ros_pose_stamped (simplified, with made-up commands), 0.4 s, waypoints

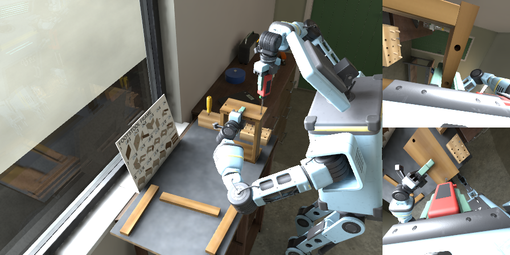R 375 -55 1282, 1 0 -100, -47 -88 -1, 42. L 464 -52 1119, -2 -100 0, 0 0 100, 18. Base. Camera 70 1221 2078, 37 -69 -62, -90 -44 -4
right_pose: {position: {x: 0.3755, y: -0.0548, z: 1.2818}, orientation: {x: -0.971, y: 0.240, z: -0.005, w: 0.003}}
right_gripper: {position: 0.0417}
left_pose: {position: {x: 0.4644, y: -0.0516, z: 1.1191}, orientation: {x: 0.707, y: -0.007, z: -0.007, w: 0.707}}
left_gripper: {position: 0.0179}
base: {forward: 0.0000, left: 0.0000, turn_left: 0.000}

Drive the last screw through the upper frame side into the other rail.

right_pose: {position: {x: 0.3784, y: -0.0546, z: 1.2625}, orientation: {x: -0.966, y: 0.258, z: 0.001, w: 0.002}}
right_gripper: {position: 0.0318}
left_pose: {position: {x: 0.4655, y: -0.0503, z: 1.1190}, orientation: {x: 0.707, y: 0.000, z: -0.001, w: 0.707}}
left_gripper: {position: 0.0000}
base: {forward: 0.0001, left: 0.0000, turn_left: 0.000}
